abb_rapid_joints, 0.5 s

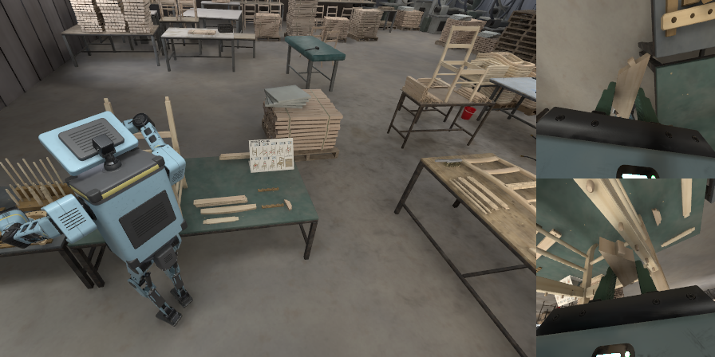R joints 119 22 -119 90 86 -88 130, 531 -204 1074, 21 -45 -87, 91 42 1, 34. L joints 65 32 -60 47 62 -78 -148, 562 379 814, 0 0 -100, 37 -93 0, 34. Torso joints 512. Base. Camera -1075 384 2130, 43 -64 -64, -81 -58 4
T_ROB_R: MoveAbsJ [119.3,21.6,-119.4,90.0,86.0,-87.6,129.9], vmax, fine, tool0;
T_ROB_R: g_MoveTo 34.2;
T_ROB_L: MoveAbsJ [64.9,31.6,-60.0,46.6,61.9,-78.2,-147.9], vmax, fine, tool0;
T_ROB_L: g_MoveTo 34.2;
Set_torso [512.5];
Set_base [0.0,0.0,0.0];

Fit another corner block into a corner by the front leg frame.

T_ROB_R: MoveAbsJ [118.9,20.8,-119.4,88.8,86.2,-87.7,129.4], vmax, fine, tool0;
T_ROB_R: g_MoveTo 0.0;
T_ROB_L: MoveAbsJ [65.2,30.8,-59.9,44.3,62.0,-77.7,-149.2], vmax, fine, tool0;
T_ROB_L: g_MoveTo 24.3;
Set_base [32.7,22.3,-4.6];
